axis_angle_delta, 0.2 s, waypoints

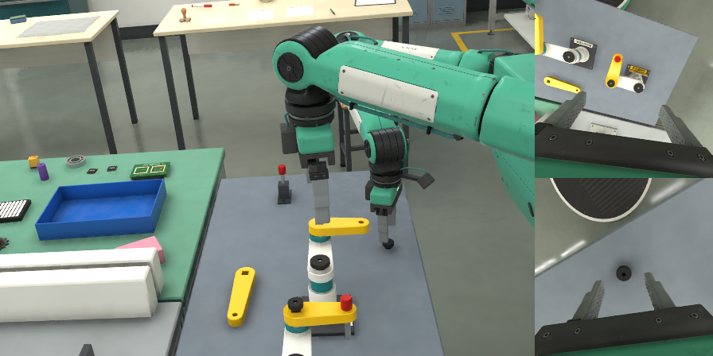R 384 -115 52, 0 0 -100, 42 91 0, 61. L 567 299 400, 0 0 -100, 0 100 0, 110. Base. Camera 630 1148 888, 1 -88 -47, -99 4 -10

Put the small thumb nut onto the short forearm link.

right position: -0.1 0.0 -1.0; rotation: 0.05 -0.05 1.00 6.5
left position: 0.0 0.0 0.0; rotation: 0.79 -0.58 0.20 0.1
base: 0.0 0.0 0.0
